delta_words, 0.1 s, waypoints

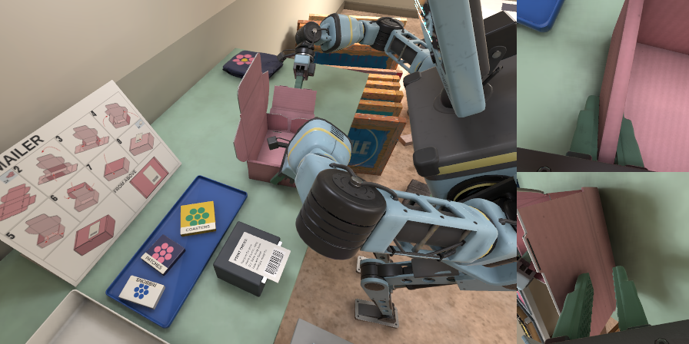R 124 543 826, -19 69 -70, 18 72 67, 21. L 41 618 518, -46 88 12, 26 0 97, 9. Base. Camera 641, -1 75 66, 100 2 0

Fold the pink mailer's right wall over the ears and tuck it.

R left 5 down 5 near 13 tipaway 4 tipright 1 open 14 L down 16 near 2 tipleft 2 close 2 B500500500
